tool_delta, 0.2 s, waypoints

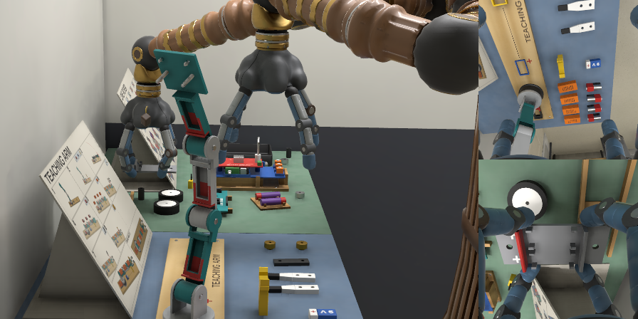R -214 547 1893, -2 100 -1, -75 -1 66, 79, tips 0 -50 178, 49 -2 178, -3 49 177, -50 2 178. L 62 364 1416, 0 100 0, 79 0 61, 195, tips 0 110 179, 110 0 179, 0 -110 179, -110 0 179. Base. Camera 652, 1 27 96, 100 -2 0

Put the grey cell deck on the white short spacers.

R465456480501498501484t500507498i490509497m509490497r511491497 L500500501500500500500 B500500500
